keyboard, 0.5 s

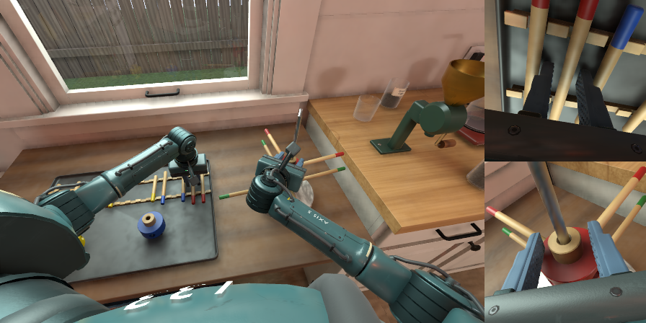R 136 438 446, 44 34 83, 88 1 -48, 46. L -168 591 491, -3 99 14, -99 -1 -17, 25. Base. Head 21 45. Camera 611, 0 71 71, 100 0 0

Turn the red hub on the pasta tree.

L> x25
